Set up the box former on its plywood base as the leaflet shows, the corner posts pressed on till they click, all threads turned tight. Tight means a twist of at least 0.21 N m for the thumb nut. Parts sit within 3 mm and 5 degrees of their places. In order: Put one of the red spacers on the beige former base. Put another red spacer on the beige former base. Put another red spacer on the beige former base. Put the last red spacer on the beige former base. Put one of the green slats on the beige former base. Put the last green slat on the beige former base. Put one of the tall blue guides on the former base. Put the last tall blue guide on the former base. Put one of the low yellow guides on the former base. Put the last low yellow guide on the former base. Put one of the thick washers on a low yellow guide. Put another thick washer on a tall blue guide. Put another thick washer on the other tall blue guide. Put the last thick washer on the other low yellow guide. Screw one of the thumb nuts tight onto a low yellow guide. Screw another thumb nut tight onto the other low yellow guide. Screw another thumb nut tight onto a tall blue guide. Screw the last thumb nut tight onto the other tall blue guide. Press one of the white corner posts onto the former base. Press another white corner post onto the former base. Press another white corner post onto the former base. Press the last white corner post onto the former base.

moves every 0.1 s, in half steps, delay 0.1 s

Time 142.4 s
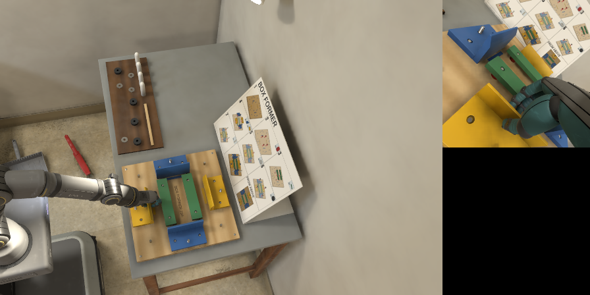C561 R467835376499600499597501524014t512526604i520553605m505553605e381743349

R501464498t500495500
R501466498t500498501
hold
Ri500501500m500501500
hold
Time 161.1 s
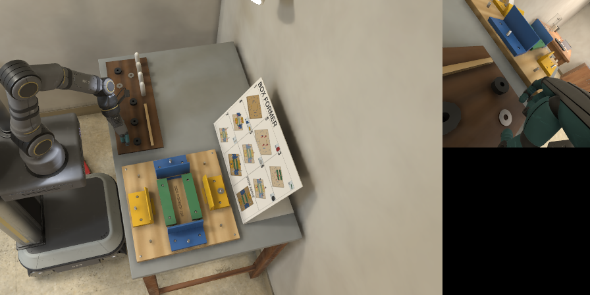C561 R438840442500600500545500411031t512509591i513569591m506537562e382739426

R502530497i501495500
R501530498t500505500i500495500
R501520498t500504500i500495500
Ri500495500
Rt501502500i501495500
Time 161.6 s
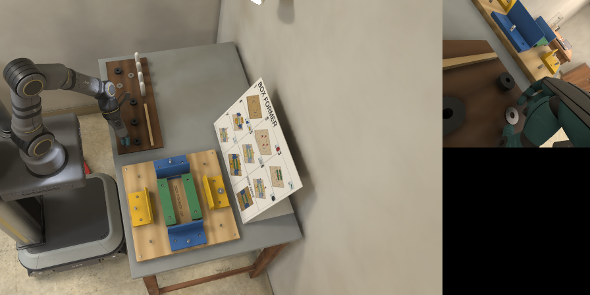C561 R438845442500600500545500411021t513515591i514562591m506537562e384739429

Ri501495500
Rt501502500i501495500
Rt500504500i500495500
R500500500t500504500i500495500
Rt500504500i500495500
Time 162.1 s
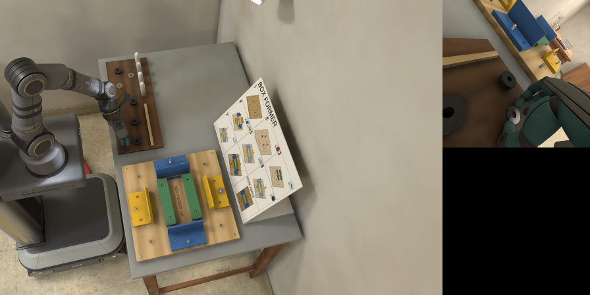C561 R438845442500600500545500411013t514520591i515554591m506537562e385740429

Rt500502500i500500501
Rt500502499i500498499
R501498498t501503499i501497498m500500498
R501476498t500502499i501496498m500500497
R505450496500498500500t500504499i501494498
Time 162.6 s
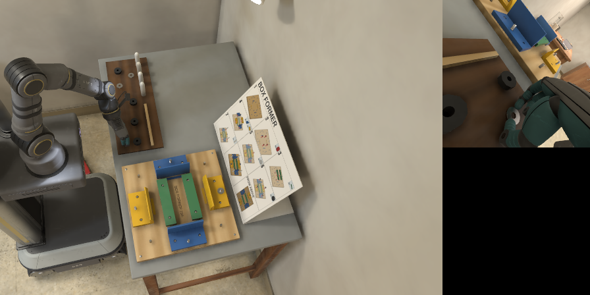C561 R438845442500600500545500411011t515522591i515553592m506537561e384739429

R524424482500492500500t500504498m500500497
R549414463500484500500t500502498i501495498m500500497
R583420437500472500500
R606432417500462500500m500500498
R622448401498456499500t499502499
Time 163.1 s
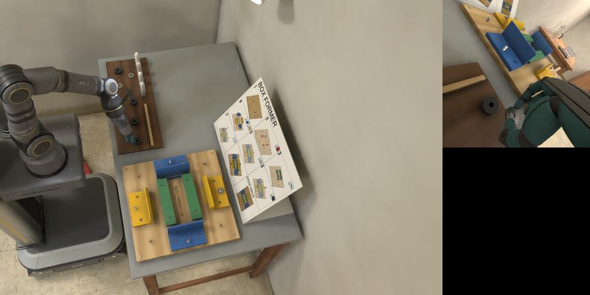C561 R448831435500600501555501417011t515522591i515553592m506537557e378738420

R627458393498452499500t499503499
R627466385498450499500i500494497m500500499
R625470381498450499500t500504498i501493497m500500498
R613476385498452499500t500505497
R598480393499456497500i502492496m500500498
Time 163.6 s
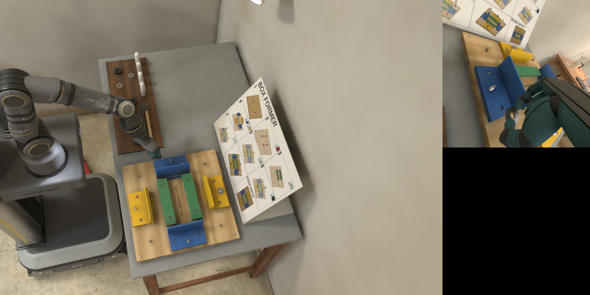C561 R471824414498600501578502438010t515522591i515553592m506537555e382738419

R583484401499460497500t500506497i501492496m500501498
R573486409499464497500
R564488415498468496500
R556490420498470496500t500504499i500497500
R550492418499470497500t500499502i499502503m500499510
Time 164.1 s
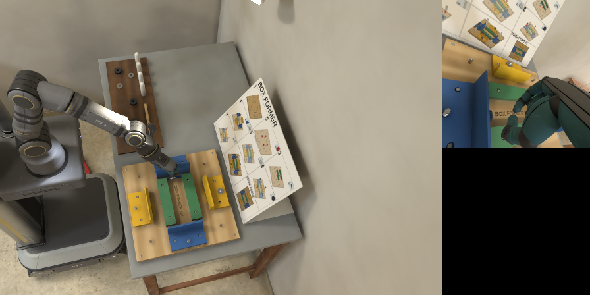C561 R484821397499600500591501458001t515528589i516545589m506538553e391740418

R548494414499468497500t500501502i500499503
R550494404501464498500t500503502i500498502
R540496419501468498500t500505500i500496500
Rt500505500i500497500
Rt500505500
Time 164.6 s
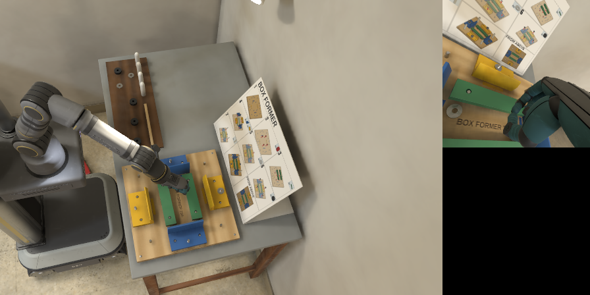C561 R492820382499600500597501477000t515532590i516543592m506537563e399743411

Rt500504500
Rt500502500
R501500498t501502498i501496498m500500499
Rm500500497
hold
Rt500502499i500498499
Rt500499502i499503504
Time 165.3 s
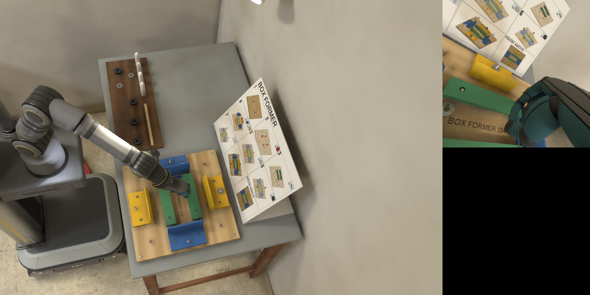C561 R493820381500600500598500479000t515533590i516542592m506537560e400743410

Rt500488511i497518513
Rt498471514i496536513m500500501
Rt497463511i497540507m500500502
Rt499470503i500528500
Rt500481498
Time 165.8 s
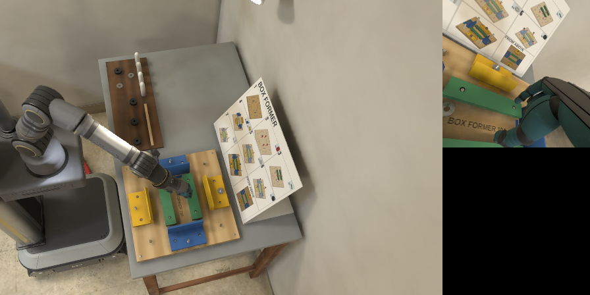C561 R493820381500600500598500479043t513503606i512580606m506537561e400743410

Ri501505499
Rt500496499i500503499m500500501
hold
hold
R500500507501514498500t500506501i500497501
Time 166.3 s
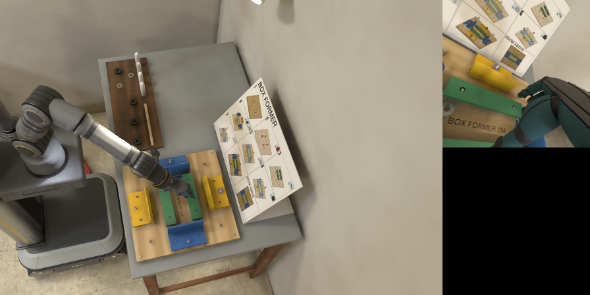C561 R493820381500600500598500479060t513489603i513587604m506537562e400743410

R500500514501526498500t500512501i500492501
R499500519504538498500t500512501i500488501
R500500522504544498500t500512500i500490500
R500500522502546497500t500512500
R501500524502546497500t500512500i500494499
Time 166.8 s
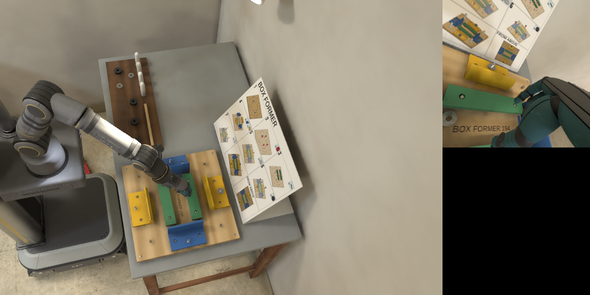C561 R493821383501600502592500461039t513504605i513574606m506537562e399743414

R501498524501546496500t500513500i500491499
R502500523502546494500t500511500i500490500
R500500522502546494500t500509500i500488500
R500500522502546494500t500502500i500493500
R499500523501548496500t500503499i500494499m500500499
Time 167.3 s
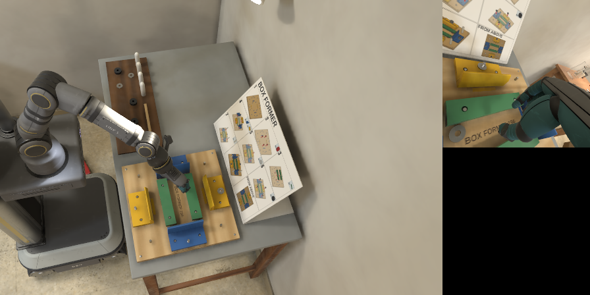C561 R493821388505600503574498433015t513520605i513560606m506537562e400744424

R502502523501548496500t499500500i500498500m499500500
R502502523501546496500i500499500
R500504522499546494500t500503499i500496499m500500499
R500508522499546494500t500502500i500498500m500500501
R500510522499546494500t500502500m500499500
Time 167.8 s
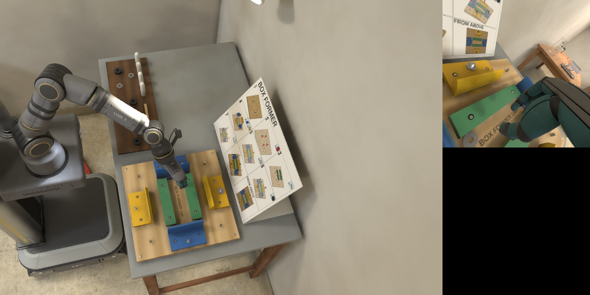C561 R493821392509600501550496414011t513522604i513556605m505537562e403747433

R501514520499546494500t500505499i500496499m500500499
R501520517501544496500t500499500i499500500m500501500
R499538512499532497500t500503499i500496499m500501500
R499554509t500499501i500501501m500500501
R499550504500508500500t500502500i500499500
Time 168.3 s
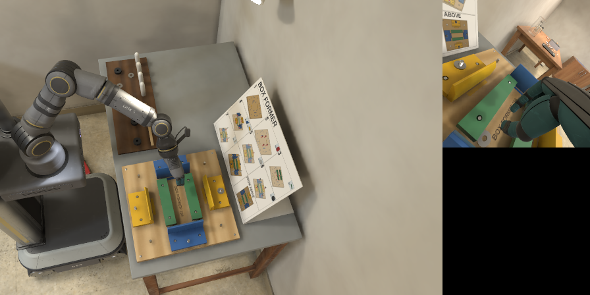C561 R493825395511599498528495404008t513524604i513554605m505537562e406751439

Rt501506499i501495499m500500498
Rt500499500i500501500m500500501
Rm500500501
Ri499503501
hold
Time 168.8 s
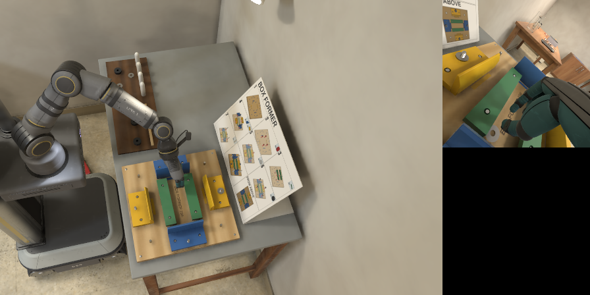C561 R493831396511599498526495404009t513524604i513555605m505537563e409754441

R500502500
R501516498
R501530498
R501540498
R500542500
R500534500
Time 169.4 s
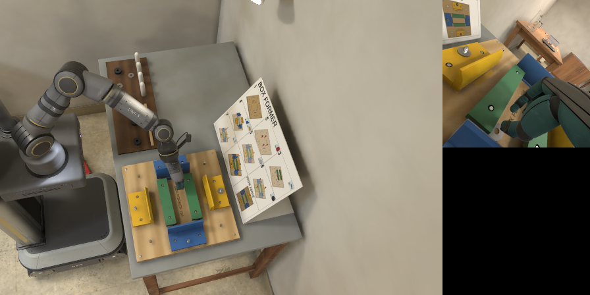C561 R493835396511599498526495404009t513524604i513555605m505537563e410755442

R500526500
R500516500
hold
R499506497
R502506494
